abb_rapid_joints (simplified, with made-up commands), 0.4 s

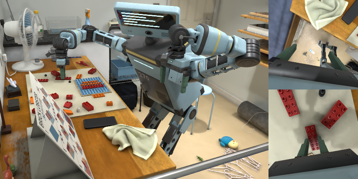R joints 145 65 -113 103 -79 88 -112, 490 -389 30, 0 0 -100, -53 -85 0, 31. L joints 37 121 22 116 131 -100 34, 333 384 227, 0 0 -100, 0 -100 0, 110. Torso joints 380. Base. Camera 1057 1035 645, -57 -71 -42, -79 61 5
T_ROB_R: MoveAbsJ [144.9,65.0,-113.2,102.6,-79.5,88.5,-112.5], v10, fine, tool0;
T_ROB_R: g_MoveTo 30.5;
T_ROB_L: MoveAbsJ [36.9,120.9,21.6,116.1,131.3,-99.9,33.7], v10, fine, tool0;
T_ROB_L: g_MoveTo 110.0;
Set_torso [379.6];
Set_base [0.0,0.0,0.0];

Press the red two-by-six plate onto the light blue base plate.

T_ROB_R: MoveAbsJ [144.7,65.1,-113.2,102.8,-79.6,88.2,-112.4], v10, fine, tool0;
Set_base [-0.1,-0.1,0.0];
